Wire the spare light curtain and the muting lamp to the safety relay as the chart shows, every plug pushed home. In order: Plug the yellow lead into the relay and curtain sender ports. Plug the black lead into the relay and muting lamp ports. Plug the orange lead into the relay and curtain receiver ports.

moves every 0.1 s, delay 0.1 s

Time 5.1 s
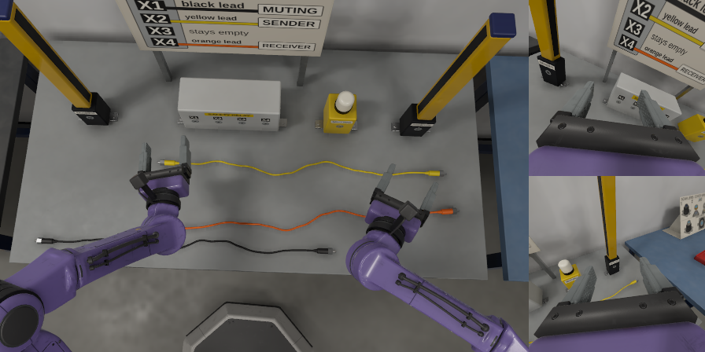C576 R578734311552534578585484450078e615709214 L449753336490530595597482515078e409674247

R519527512499519505500 L500517502494477499500e536507516
R519528511499519505500 L501517501494478498500e533510516
R519528511499519505500 L501518500493478498500
R519528510499519505500 L500518500493478498500
R518528510499520505500 L500517500494477498500
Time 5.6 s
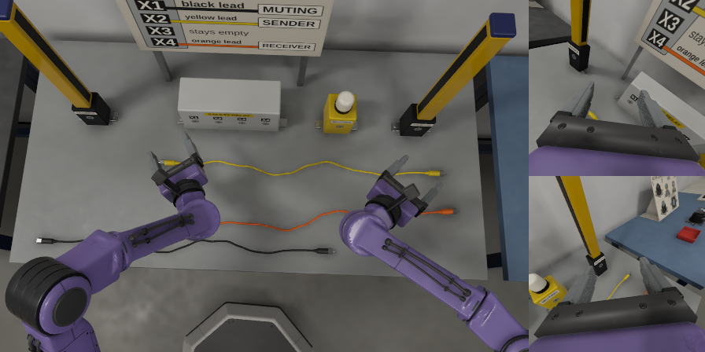C576 R587746316570540559568489427078e609707226 L449760337460539583586483549078e424677254

R518528510500520504500 L501517500494477498500
R517528511500519504500 L502516500494477498500
R517528511500519504500 L501516499494478498500
R517528510500519505500 L501516499494478498500
R517528510501519505500 L501516498494478498500
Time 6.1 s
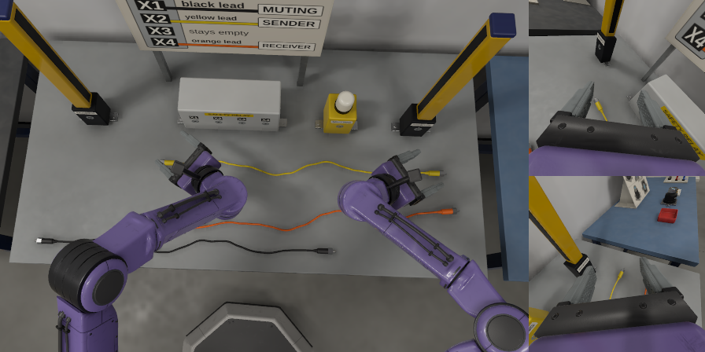C576 R596760321582546534541493409078e600710239 L449768336434548558560487579078e437688262

R517528510502519505500 L502517498493477498500
R517528510502519505500 L503517498494477498500
R516528510502519504500 L503516499494477498500
R515528510502518504500 L503516499494478498500
R513526509501516504500 L502515498494479498500
